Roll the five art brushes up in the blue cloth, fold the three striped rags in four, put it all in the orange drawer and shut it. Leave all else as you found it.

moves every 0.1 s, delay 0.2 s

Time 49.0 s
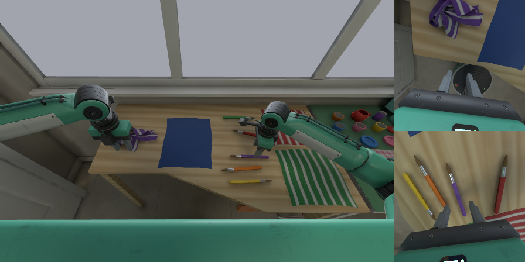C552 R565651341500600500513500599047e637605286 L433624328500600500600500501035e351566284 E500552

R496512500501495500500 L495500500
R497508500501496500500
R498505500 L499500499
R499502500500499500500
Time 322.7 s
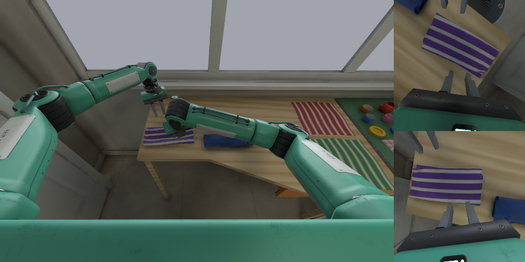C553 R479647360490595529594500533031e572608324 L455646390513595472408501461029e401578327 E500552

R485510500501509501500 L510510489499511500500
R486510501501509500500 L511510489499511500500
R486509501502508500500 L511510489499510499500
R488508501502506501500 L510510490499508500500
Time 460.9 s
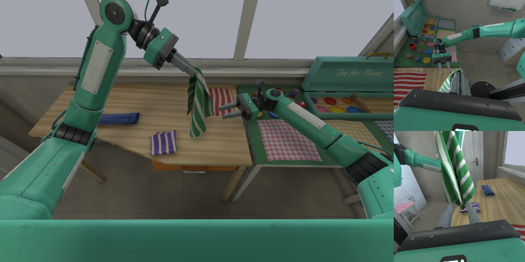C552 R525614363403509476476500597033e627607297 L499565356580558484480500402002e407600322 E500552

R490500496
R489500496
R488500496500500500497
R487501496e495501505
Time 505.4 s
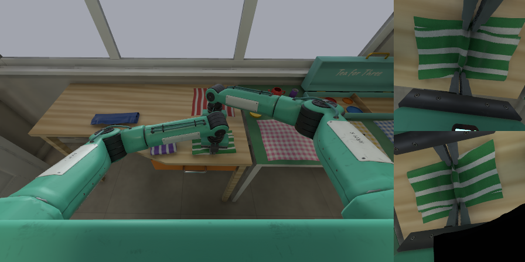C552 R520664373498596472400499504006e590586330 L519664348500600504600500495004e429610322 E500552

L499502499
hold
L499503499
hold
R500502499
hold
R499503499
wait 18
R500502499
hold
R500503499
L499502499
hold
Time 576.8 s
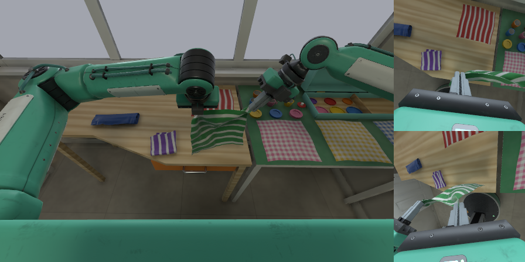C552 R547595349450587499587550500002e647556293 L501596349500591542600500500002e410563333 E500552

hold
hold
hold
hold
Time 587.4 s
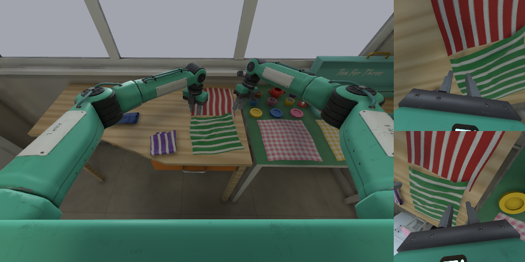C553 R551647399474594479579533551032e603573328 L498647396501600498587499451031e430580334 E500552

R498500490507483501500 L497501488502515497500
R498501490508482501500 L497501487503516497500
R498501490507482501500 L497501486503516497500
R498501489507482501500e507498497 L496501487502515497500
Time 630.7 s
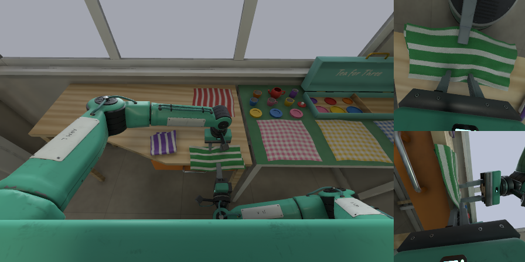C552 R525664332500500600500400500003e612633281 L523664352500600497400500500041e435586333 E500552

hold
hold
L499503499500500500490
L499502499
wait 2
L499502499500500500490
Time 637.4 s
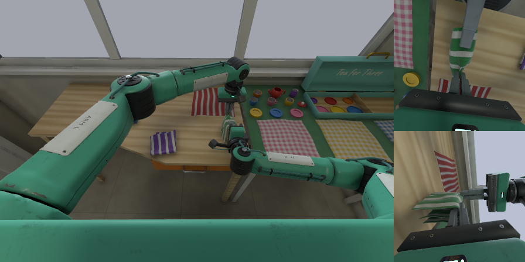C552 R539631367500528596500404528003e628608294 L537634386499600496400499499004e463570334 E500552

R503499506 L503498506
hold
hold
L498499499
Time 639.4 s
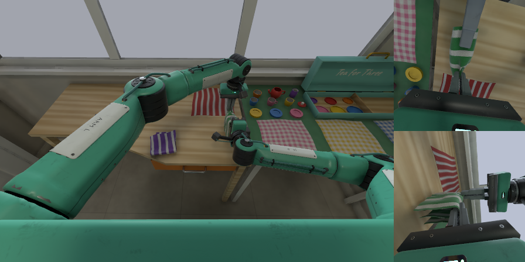C552 R540631371500531595500405531003e629606295 L539634390499600496400499499004e468570332 E500552

hold
R496501499499499498500 L496500499
R492503499498499496500 L493501499
R488504499497498493500 L489503498
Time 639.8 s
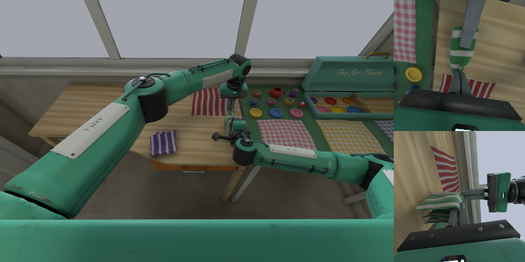C552 R540631371500531595500405531003e629606295 L539634390499600496400499499004e467570332 E500552

R486505500497497492500 L487504498
R485506500496497491500 L486505498
R486506499496497491500 L487505498500501499500
R486506498496496490500 L487505498e486502502
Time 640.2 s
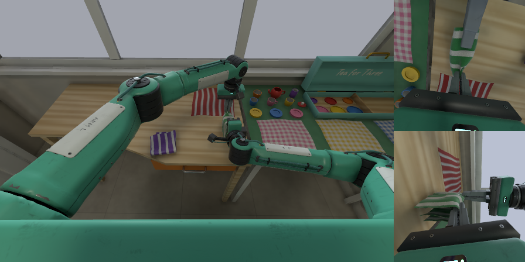C552 R535634371500535594488407535003e625607299 L534636390500600496400500499004e462571334 E500552

R487506499496496489500 L486505499500500498500e486503503
R486505500496495489500 L487505499500500497500e483503502
R486506500496495488500 L486506499500500495500
R486506499496494488500 L487505499500500494500
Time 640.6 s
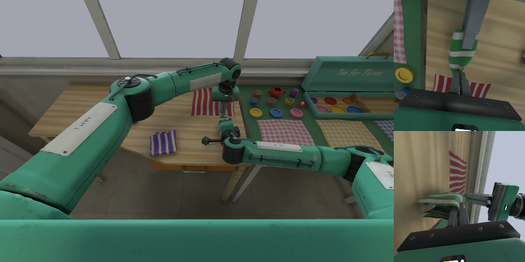C552 R530636371500540592474412539003e620606304 L529639390502600497400501500004e454572335 E500552

R487505499496494487500 L487505499500500494500
R487506499497494487500e488493514 L487505499500500494500
R487507499497494487500 L487506499500500494500
R487508499498493487500 L488507499500500493500
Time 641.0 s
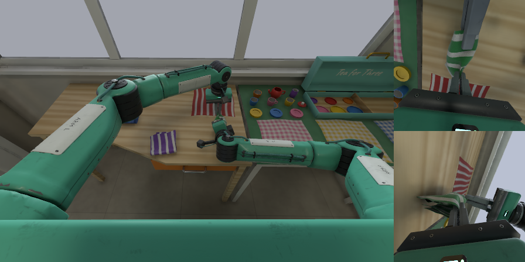C552 R525639371500545589456420541003e615604309 L525641390509600497400509500004e445575336 E500552

R487508499498493487500 L488508499500500493500
R487509499499492486500 L487508499500500492500
R486510499499491485500 L486509499500500492500
R486511499499491484500 L486509499500500491500
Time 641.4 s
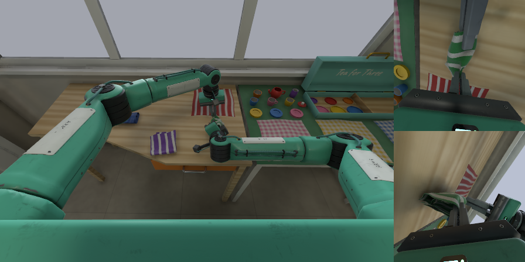C553 R520643371500548588438431537003e610603314 L520645390518598497402518500004e435579335 E500552

R485511499498491484500 L486510499500500490500
R486512499498491484500 L486511499500500490500
R486511500499491484500 L486511499500500490500
R486512499499491484500e482493512 L487511499500500491500
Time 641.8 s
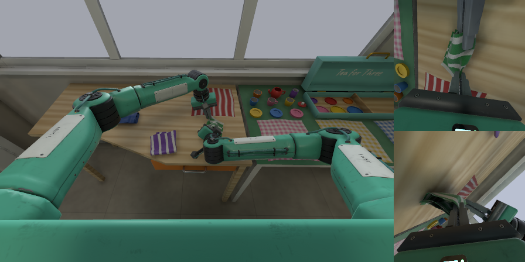C553 R514648371499549587420448529003e604601318 L514649390531595497405531500004e425586332 E500552

R487512499498491484500 L488510499500500491500
R487511499498491485500 L489510499500500491500
R488511499498492486500 L488509500500499491500
R490509499499493488500 L490508499500500492500
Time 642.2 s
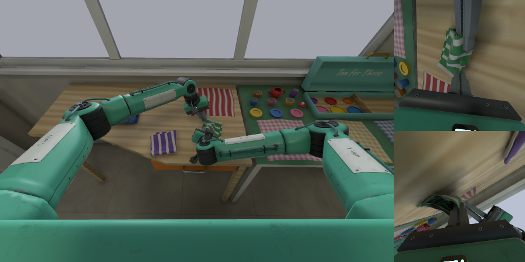C553 R509654371500551586407469518003e597599323 L509654390543590497410543500004e417592328 E500552

R491508499499494489500 L491507499500500492500
R493507499499495490500 L493507499500500494500
R494505499499496492500 L494505500500500495500
R496504499500497495500 L497503499500500496500
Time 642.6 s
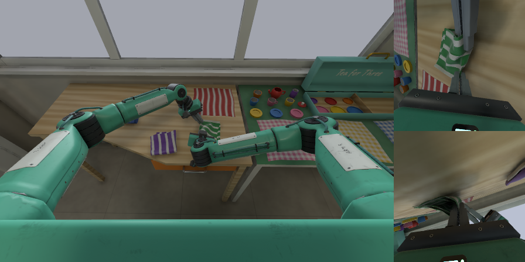C553 R504658371500552585401485509003e591598325 L505658390553584496415553500004e412597325 E500552

R497502499500498497500 L498501499
L499500499
hold
hold
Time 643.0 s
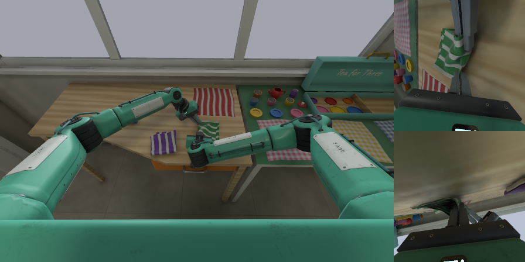C553 R503660371500553585400493505003e589597326 L504660390557582496418557500004e411599323 E500552

hold
hold
R500499499500499500505
hold
R501499500500500500504
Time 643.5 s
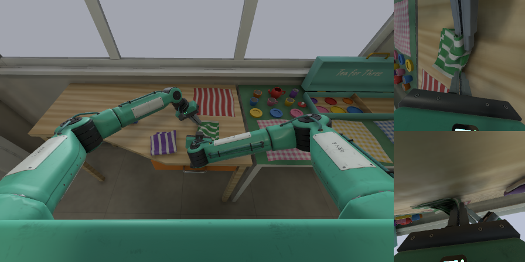C553 R503660371500553585400493504006e589597326 L503660390557582496418557500004e411599323 E500552

hold
R501499499500500500505
R501499499
R501499499
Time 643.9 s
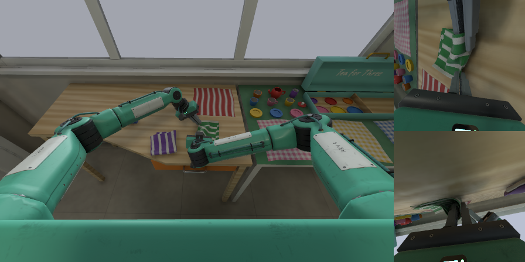C553 R503660371500553585400493505015e590597326 L503660390557582496418557500004e411599323 E500552

R501499497
R500498495
R500498492
R500497490
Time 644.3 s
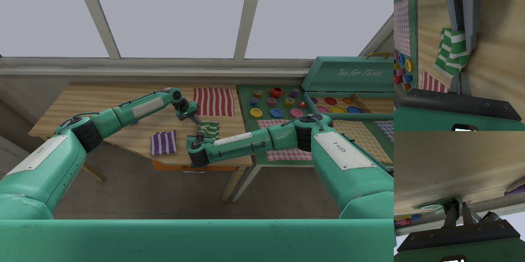C553 R503659370500553585400493504015e590597326 L503660390557582496418557500004e411599323 E500552

R500497487
R500497486
R500497485
R500497486
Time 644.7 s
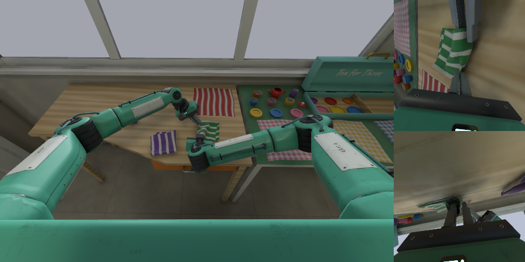C552 R503658365500553585400493504015e590598325 L503660390557582496418557500004e411599323 E500552

R500497487e498499501
R500498488
R500498491
R500499493
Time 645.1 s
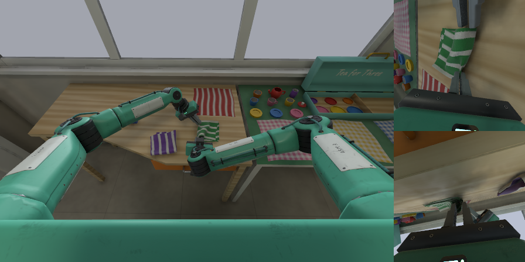C552 R503658360500553585400493504015e590598325 L503660390557582496418557500004e411599324 E500552

hold
hold
hold
R500497499499500500500 L500499499501500499510
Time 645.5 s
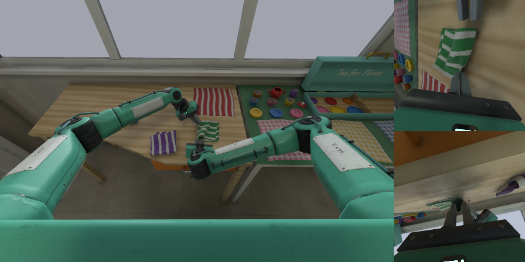C552 R503658359500553585400493504015e590599325 L503660390557582496418557500004e411599324 E500552

R500495499498500500500 L500499499501500499508
R500492499497500500500 L499499499500500500500
R500491498496500500500 L500498499500500500507
R500490498494500500500 L500498499
R500489498494501500497 L499498499
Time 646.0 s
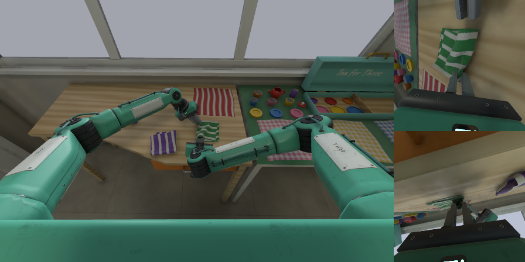C552 R503656359500556583400493505015e591597326 L503660390557582497418557500012e410599323 E500552

R500488499494501500500 L498496499e500495502
R500489498494500500500 L496494499500500500504e499494503
R500489498494500500500 L495491499e496495501
R500489497494500500500 L494489499
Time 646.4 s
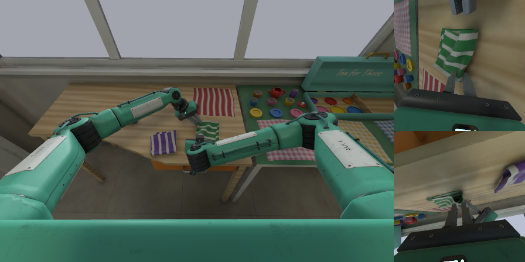C553 R503652358500563578400493506012e592594327 L503659390557582497418557500023e409598324 E500552

R500490498495500500500 L493487500
R500492498496500500503 L492488500500500500504
R500494499497500500500 L494491499
R500495499498500500495 L496493499
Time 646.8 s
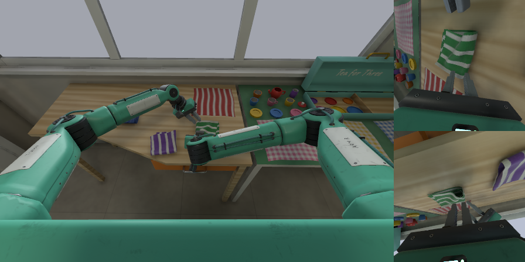C552 R503648358500569573400494506012e593591327 L500655390558582497418558500027e406596323 E500552

L498496499
hold
hold
hold
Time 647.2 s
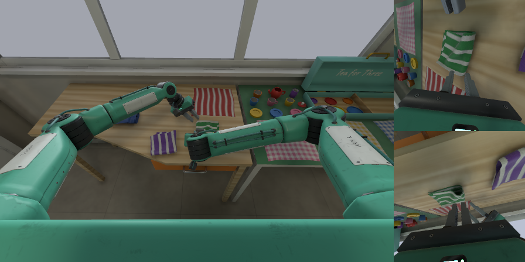C553 R503646358500570571400494506009e593590328 L498652390558582497418558500027e405595323 E500552

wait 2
R502500503498501501500 L499498500498498502500
R503501507495501501500 L497496501497495505500
R505502512492502501500 L496495502496493506500
R505503514491502502500 L495495502494492507500
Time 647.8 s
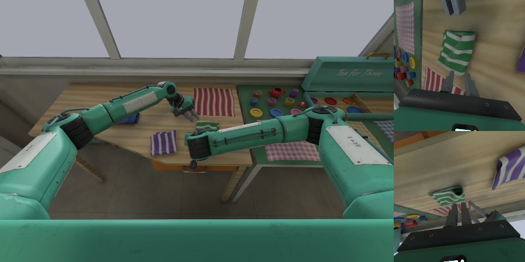C552 R504647359500573569400494507009e594590327 L498652390555583497417555496027e405594324 E500552

R505504515491502502500 L494494503493491508500
R505505515490502502500 L494493503492490509503
R504505514490502502500 L494493504492489510500
R504505513491502502500 L493494504492489511500
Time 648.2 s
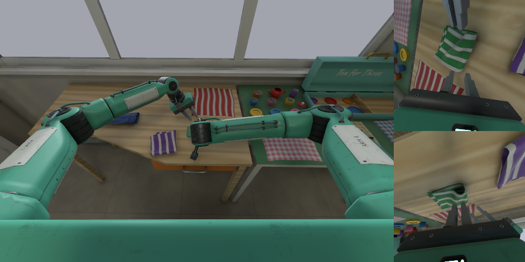C553 R505649365500581558401493511009e596588327 L495650392546588495413545480027e407590326 E500552

R503506510492502502500 L493493504492488511500
R502506508493502502500 L493493504491487511500
R501508504495502501500 L493493505491487510500
R500509502497501500500 L493493505492487510500
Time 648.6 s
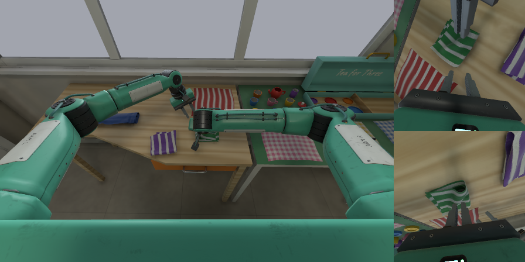C553 R507652370500588548401492515009e597588327 L492648394534594490413527460030e413584330 E500552

R498511500497501500500 L493493504492488509500
R497511500 L494494503493488509500e519489507
R497511500498501501500 L495495504494488508503
R498510500498501501500 L496495504495489507500
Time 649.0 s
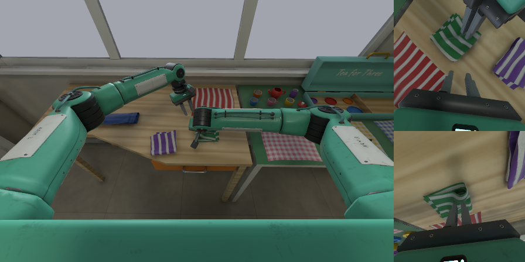C553 R506657371500590543402492517009e595590327 L489645396522596484420509441030e419580332 E500552

R499508500498501501500 L497497503496489505500
R499504500498501501500 L499498503498490504500
R500498500498502501500 L499499502499491503500
R501492500498503501500 L500499502500492502500
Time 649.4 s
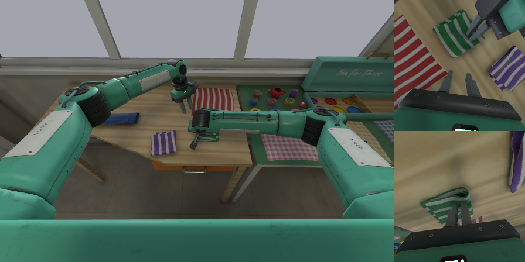C553 R505660372499591540402491519009e594592327 L489645398518597482430500429033e423578334 E500552

R502486500498504501500 L500499502500492501500
R503482499498505502505 L501499502500492501500
R505480499498506502500 L501499502500492501500
R506480500498507503500 L502499502500492501500
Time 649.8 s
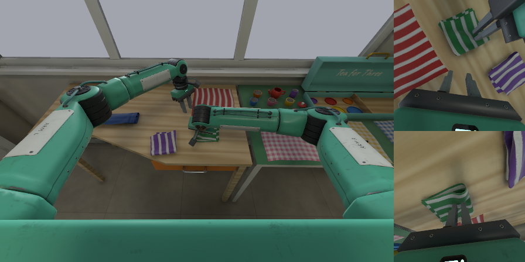C553 R506656372500593538403490524009e595590327 L489645399518597483437499422033e424578334 E500552

R505483500497507503500 L502499502500492501500
R505488499497507503500 L502500501501492501500
R503494499 L502500500501495501500
hold
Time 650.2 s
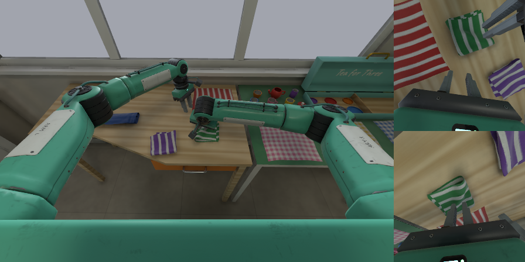C553 R508649372500594534407487534014e597588327 L489645401519597486447498415033e424578334 E500552

R500499499500500500497
hold
hold
hold
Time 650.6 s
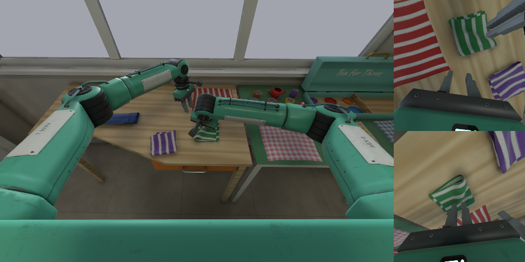C553 R509648372499594534407487535011e597588327 L490645401518597486448498414033e424578334 E500552

R504499501499504501500 L500499500500496500500
R507498503498508502504 L502499501500493500500
R510498505497510503500 L503500502500492501500
R512498506496511504505 L504500502501492501500e506496502
R514498508496513504500 L503500502501492501500e506498502
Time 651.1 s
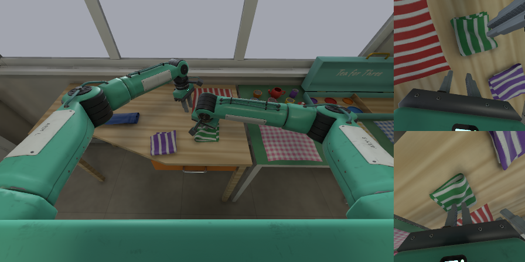C553 R511648373500595532410486542016e598589326 L490645401519597488454498411033e425579334 E500552

R516498510496514504500 L502499502501492501500
R517498512496515504500e506498498 L503500501500492501500
R519498513495515505504 L503500501501492501500
R520497515495516505500 L504500501501492500500
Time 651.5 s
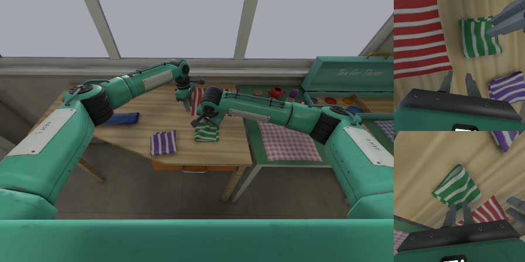C553 R517648377500597526420484558017e601589325 L491645403519598491464498407033e425577334 E500552

R521498515495517505500 L503500501501493500500
R521499516495517504500 L503500502500493501500
R521499516495517504504 L503500502500493501503
R521498517495517505500 L503500501501493501500
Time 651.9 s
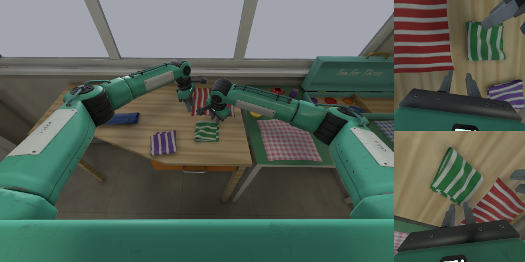C553 R526647385499598518440485579021e604589324 L493646404519598494476498403033e426578334 E500552

R521498517495517505500 L503500500501494500500
R521498517495516505500 L503500500501495500500
R521498516495516504503 L503500501501495500500
R520498516495516504500 L503500501500495501500
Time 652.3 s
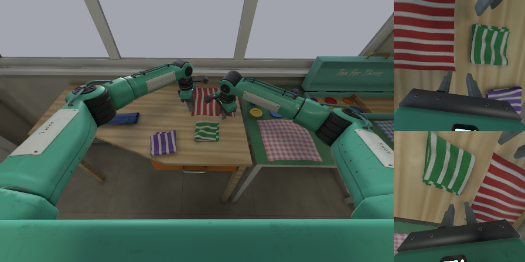C553 R535647392495599510462488592025e605589323 L494646405518598496485499401036e427578334 E500552

R519498516496515504500 L503499500500495501500
R517499515496513504500 L502499500501495500500
R516498513496512503504 L501499500501496500500
R514498512496511503500 L501500500500497500500
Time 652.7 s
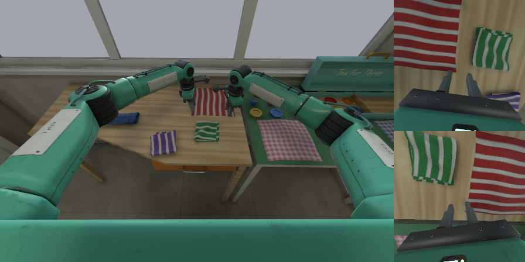C553 R542647398491599505480493598028e605589323 L496646405518598498491499400036e428578334 E500552

R512498511497510503500 L502499500500497500500
R510499508498508502500
R509499506498507501504 L501499499501498500500
R506498504499505501500 L500499499
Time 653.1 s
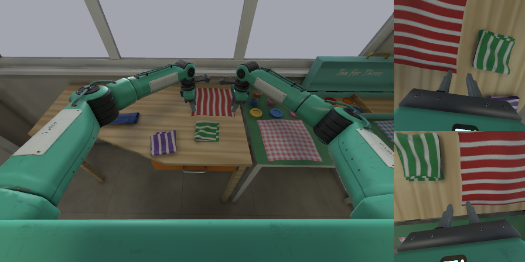C553 R548647404487599501496498600032e604589324 L496647406518598499496500400036e429578334 E500552

R503498503499503501500
L499499499
hold
hold
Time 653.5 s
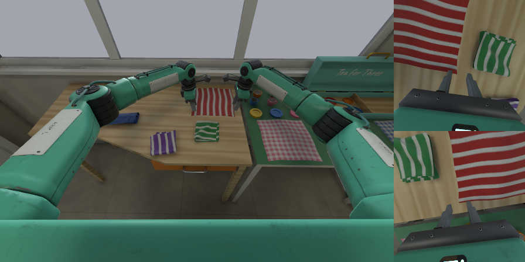C553 R551647406486599500502501600036e603589324 L497647406517598500497500400036e429578334 E500552

hold
B506500500
B517500500
B530500500
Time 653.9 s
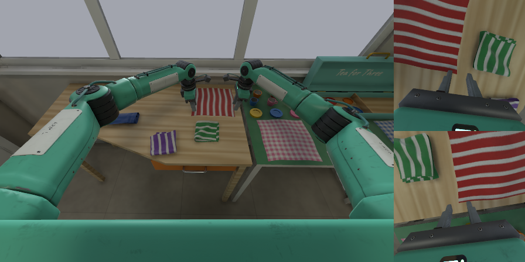C552 R551647406486599500502500600036e603589325 L497647406517598500497500400036e429578335 E500552

R500502502500500500500 B539500500
B544500501
B545500501
B541500500
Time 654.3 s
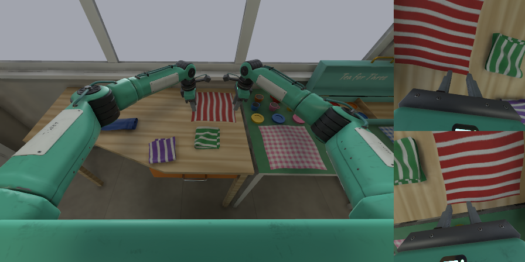C553 R551648406486599500502500600036e603589324 L497647406518598500497500400036e429578334 E500552

B533500500
B522500500
B510500500
R499497497
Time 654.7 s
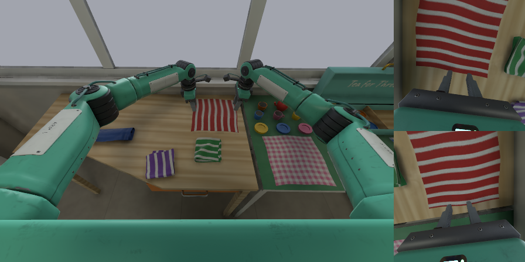C553 R551647405486599500502500600036e603589322 L497647405518598499497500400036e428578333 E500552

hold
hold
hold
hold
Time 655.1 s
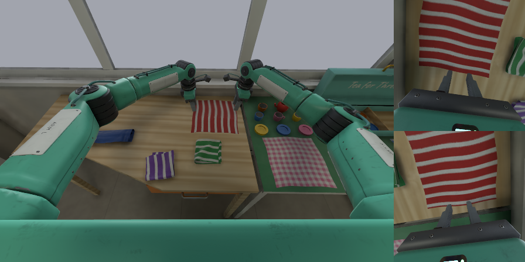C552 R551647406486599500502500600036e603589324 L497646406517598500497500400036e429578335 E500552

hold
hold
hold
hold
